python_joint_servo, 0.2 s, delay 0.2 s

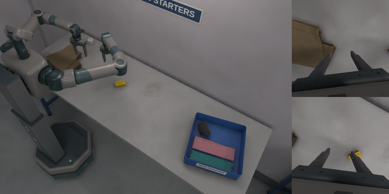R joints 86 36 -85 99 -94 92 -133, 623 -182 181, 0 0 -100, 27 -96 0, 85. L joints 92 29 -94 110 90 -86 97, 548 89 182, 0 0 -100, 27 -96 0, 85. Torso joints 760. Base. Camera -427 -1282 1565, 52 35 -78, 58 -81 2
right.servo_j([1.493, 0.632, -1.489, 1.735, -1.635, 1.611, -2.314])
right.gripper.move(0.085)
left.servo_j([1.604, 0.502, -1.649, 1.928, 1.570, -1.500, 1.695])
left.gripper.move(0.085)
torso.move(0.760)
base.move(0.000, 0.000, 0.000)

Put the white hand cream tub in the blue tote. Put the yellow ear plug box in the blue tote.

right.servo_j([1.492, 0.638, -1.488, 1.740, -1.634, 1.612, -2.275])
left.servo_j([1.607, 0.528, -1.652, 1.923, 1.554, -1.501, 1.651])
